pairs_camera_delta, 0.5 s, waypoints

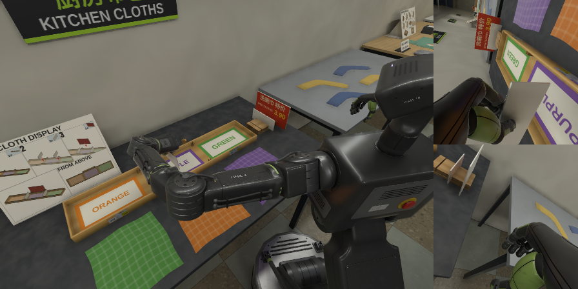R 658 -133 972, 1 75 66, -35 -62 70, 51, tips 14 14 124, 21 80 125, 4 80 125, -12 81 122, -27 83 110. L -208 30 910, -26 24 94, -86 39 -34, 0, tips 16 -38 124, 22 -52 126, 4 -51 125, -12 -49 122, -28 -49 109. Base. Camera 764, -2 -75 -66

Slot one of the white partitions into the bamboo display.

R: position x=+0 y=+0 z=+0 thumb thumb_x=+0 thumb_y=+0 thumb_z=+0 index index_x=+0 index_y=+1 index_z=+0 middle middle_x=+0 middle_y=+0 middle_z=+0 ring ring_x=+0 ring_y=+0 ring_z=+0 little little_x=+0 little_y=+0 little_z=+0 | L: position x=-102 y=+63 z=-44 rotation rx=-0.2 ry=+0.1 rz=+0.7 thumb thumb_x=-1 thumb_y=-17 thumb_z=-6 index index_x=-2 index_y=+12 index_z=-5 middle middle_x=+0 middle_y=+3 middle_z=-1 ring ring_x=+0 ring_y=+2 ring_z=-1 little little_x=+0 little_y=+0 little_z=+0 | base forward=+0 left=+0 turn_left=+0.0
